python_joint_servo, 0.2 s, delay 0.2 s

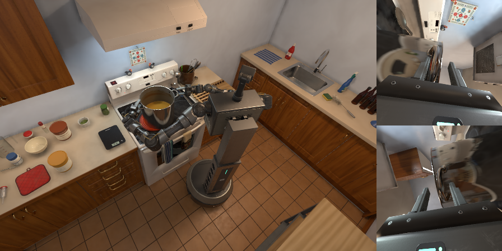R joints 55 -9 -66 69 -26 12 -44, 487 321 1166, -5 100 2, 1 2 -100, 50. L joints -50 58 55 87 -27 51 -35, 382 666 1173, 90 -44 0, -1 -3 100, 46. Torso joints 867. Base. Camera -791 604 2302, 60 -20 -78, -22 -97 7
right.servo_j([0.952, -0.164, -1.146, 1.210, -0.446, 0.216, -0.776])
right.gripper.move(0.050)
left.servo_j([-0.865, 1.005, 0.962, 1.513, -0.469, 0.885, -0.618])
left.gripper.move(0.046)
torso.move(0.867)
base.move(0.000, 0.000, 0.000)

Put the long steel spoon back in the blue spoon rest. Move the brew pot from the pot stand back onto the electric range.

right.servo_j([0.964, -0.202, -1.157, 1.163, -0.445, 0.209, -0.778])
left.servo_j([-0.849, 1.027, 0.925, 1.447, -0.473, 0.937, -0.618])
left.gripper.move(0.050)
torso.move(0.866)
base.move(0.000, 0.000, -0.002)
